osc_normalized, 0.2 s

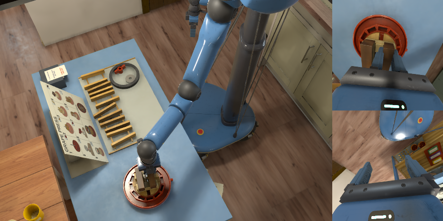R 176 -215 889, 0 0 -100, 0 100 0, 94. L 342 680 913, 0 0 -100, -96 -29 0, 26. Base. Camera 207 1213 2355, 5 -51 -86, -100 -7 -2

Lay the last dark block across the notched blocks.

[0.000, 0.000, 0.000, 0.000, 0.000, 0.000, -1.00, 0.000, 0.000, 0.000, 0.000, 0.000, 0.000, 0.13, 0.000, 0.000, 0.000]
